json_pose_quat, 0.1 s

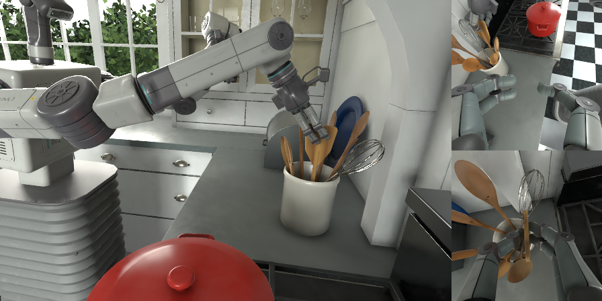R 842 -125 285, 60 10 -79, -5 -98 -17, 0, tips 0 -9 145, 12 8 146, -12 8 146. L 574 82 375, 24 -66 -71, -97 -23 -12, 30, tips 0 24 130, 12 -23 131, -12 -23 131. Camera 720 -734 447, -14 93 -34, 99 16 3
{"right": {"position": [0.842, -0.125, 0.285], "rotation": [0.071, -0.946, 0.051, -0.313], "gripper": 0.000, "thumb": [0.000, -0.009, 0.145], "index": [0.012, 0.008, 0.146], "middle": [-0.012, 0.008, 0.146]}, "left": {"position": [0.574, 0.082, 0.375], "rotation": [0.191, 0.712, -0.591, 0.329], "gripper": 0.030, "thumb": [0.000, 0.024, 0.130], "index": [0.012, -0.023, 0.131], "middle": [-0.012, -0.023, 0.131]}}

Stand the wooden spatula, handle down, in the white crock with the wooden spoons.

{"right": {"position": [0.841, -0.127, 0.271], "rotation": [0.074, -0.945, 0.053, -0.313], "thumb": [0.000, 0.012, 0.134], "index": [0.012, -0.008, 0.139], "middle": [-0.012, -0.008, 0.139]}, "left": {"index": [0.012, -0.023, 0.130], "middle": [-0.012, -0.023, 0.130]}}
